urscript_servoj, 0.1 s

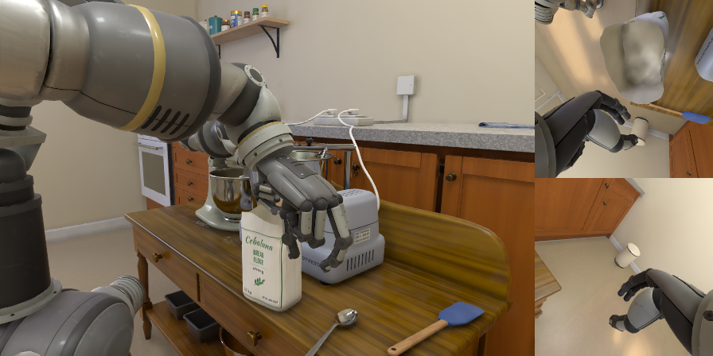R joints 90 52 -83 109 -146 82 -88, 662 -240 250, -1 0 -100, 87 -50 0, 32, tips 12 17 104, 20 62 105, 5 62 105, -8 34 55, -18 33 50. L joints 54 39 -54 118 29 -56 -105, 629 59 241, 94 -18 -27, 33 54 78, 25, tips 13 -21 105, 20 -59 106, 5 -59 105, -9 -33 55, -18 -33 50. Torso joints 162. Camera 661 -622 408, -12 98 -18, 99 12 -1
servoj([1.5646, 0.9125, -1.4509, 1.9011, -2.5565, 1.4361, -1.5345]) # right
rq_move(155) # right
set_thumb([0.012, 0.017, 0.104]) # right
set_index([0.020, 0.062, 0.105]) # right
set_middle([0.005, 0.062, 0.105]) # right
set_ring([-0.008, 0.034, 0.055]) # right
set_little([-0.018, 0.033, 0.050]) # right
servoj([0.9362, 0.6850, -0.9479, 2.0614, 0.4991, -0.9737, -1.8323]) # left
rq_move(175) # left
set_thumb([0.013, -0.021, 0.105]) # left
set_index([0.020, -0.059, 0.106]) # left
set_middle([0.005, -0.059, 0.105]) # left
set_ring([-0.009, -0.033, 0.055]) # left
set_little([-0.018, -0.033, 0.050]) # left
set_torso([0.162])

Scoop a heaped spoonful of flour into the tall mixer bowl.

servoj([1.5651, 0.9118, -1.4506, 1.8998, -2.5560, 1.4354, -1.5354]) # right
rq_move(154) # right
set_thumb([0.013, 0.018, 0.104]) # right
servoj([1.0503, 0.6697, -1.1280, 2.0363, 0.4100, -0.8921, -1.9486]) # left
rq_move(173) # left
set_thumb([0.013, -0.020, 0.105]) # left
set_index([0.020, -0.060, 0.106]) # left
set_middle([0.005, -0.058, 0.105]) # left
set_ring([-0.009, -0.034, 0.055]) # left
set_little([-0.017, -0.033, 0.050]) # left
